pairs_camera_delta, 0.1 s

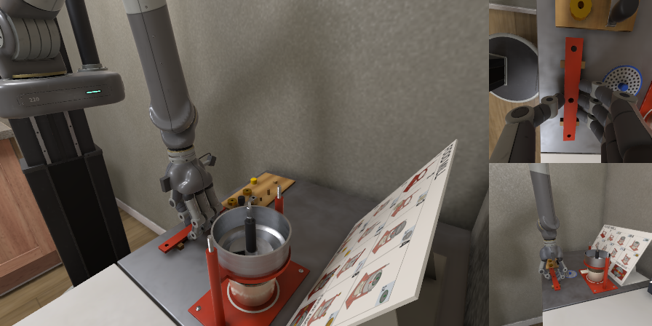R -126 151 657, 8 92 38, 79 18 -59, 20, tips 0 -21 174, 30 22 177, 0 22 178, -30 22 177. Base. Camera 426, -5 -91 -41

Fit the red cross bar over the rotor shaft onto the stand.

position x=+0 y=+0 z=+0 grip=-15 thumb thumb_x=+0 thumb_y=+26 thumb_z=-12 index index_x=+0 index_y=-15 index_z=-6 middle middle_x=+0 middle_y=-16 middle_z=-6 ring ring_x=+0 ring_y=-15 ring_z=-5 | base forward=+0 left=+0 turn_left=+0.0
